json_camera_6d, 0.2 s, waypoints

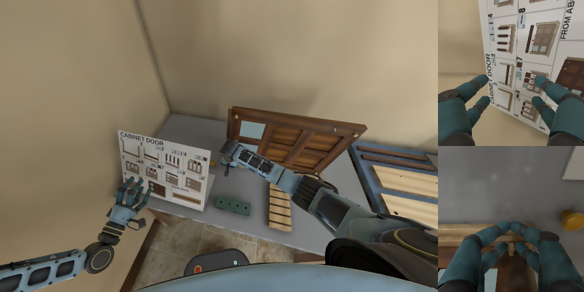R 62 91 784, 9 34 94, -97 -19 16, 0, tips 19 -8 131, 19 6 130, -19 13 131, -19 -13 131. L -300 154 557, 23 -75 62, 0 64 77, 66, tips 18 41 131, 19 -41 131, -19 -41 131, -19 41 131. Base. Camera 1463, 0 -64 -77
{"right": {"position": [0.062, 0.091, 0.784], "rotation": [-0.227, 0.921, -0.315, -0.970, -0.186, 0.156], "gripper": 0.000, "thumb": [0.019, -0.008, 0.131], "index": [0.019, 0.006, 0.130], "middle": [-0.019, 0.013, 0.131], "ring": [-0.019, -0.013, 0.131]}, "left": {"position": [-0.300, 0.154, 0.557], "rotation": [0.972, 0.180, -0.151, 0.002, 0.637, 0.771], "gripper": 0.066, "thumb": [0.018, 0.041, 0.131], "index": [0.019, -0.041, 0.131], "middle": [-0.019, -0.041, 0.131], "ring": [-0.019, 0.041, 0.131]}, "base": [0.000, 0.000, 0.000]}

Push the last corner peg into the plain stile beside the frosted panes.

{"right": {"position": [0.063, 0.087, 0.787], "rotation": [-0.231, 0.916, -0.327, -0.970, -0.191, 0.150], "gripper": 0.000, "thumb": [0.019, -0.006, 0.130], "index": [0.019, 0.001, 0.129], "middle": [-0.019, 0.008, 0.129], "ring": [-0.019, -0.007, 0.129]}, "left": {"position": [-0.300, 0.154, 0.557], "rotation": [0.970, 0.180, -0.161, 0.010, 0.637, 0.771], "gripper": 0.066, "thumb": [0.018, 0.041, 0.131], "index": [0.019, -0.042, 0.131], "middle": [-0.019, -0.042, 0.131], "ring": [-0.019, 0.042, 0.131]}, "base": [0.000, 0.000, 0.000]}
